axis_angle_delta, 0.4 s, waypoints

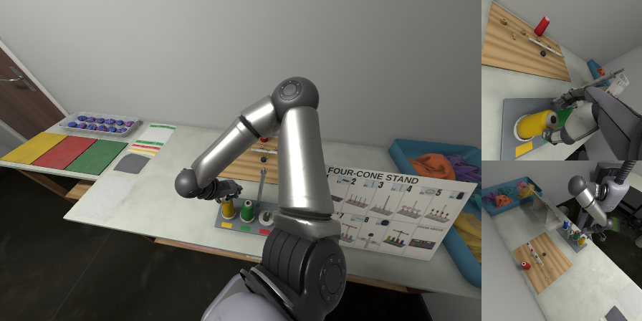R 333 -222 150, 0 0 -100, -26 -97 0, 50, tips 12 8 104, 20 70 105, 6 71 106, -9 34 55. Base. Head -45 49. Camera 106 -57 657, 46 -47 -75, -71 -70 0

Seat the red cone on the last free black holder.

position: 3.2 -7.8 4.1; rotation: -0.86 -0.46 0.22 3.2; gripper: 5.1; thumb: 0.0 0.0 0.0; index: 0.0 0.0 0.0; middle: 0.0 0.0 0.0; ring: 0.0 0.0 0.0
base: 0.0 0.0 0.0
